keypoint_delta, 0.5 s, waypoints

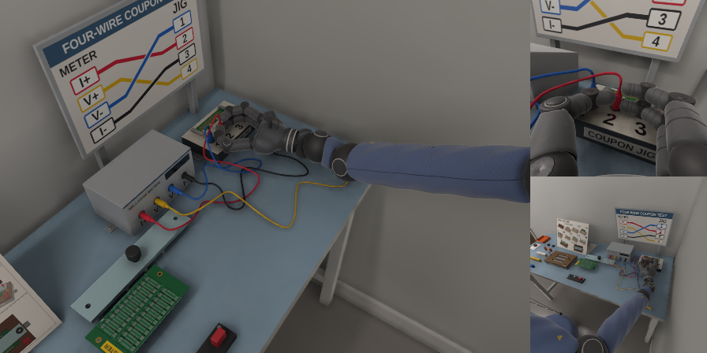R -115 699 834, -94 2 33, 33 -10 94, 6, tips 0 -16 158, 15 13 160, -15 13 161. Base. Camera 759, 0 73 68, 100 0 0

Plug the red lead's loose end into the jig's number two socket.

R509498497495503485506499516t500493500i500508500m500513499
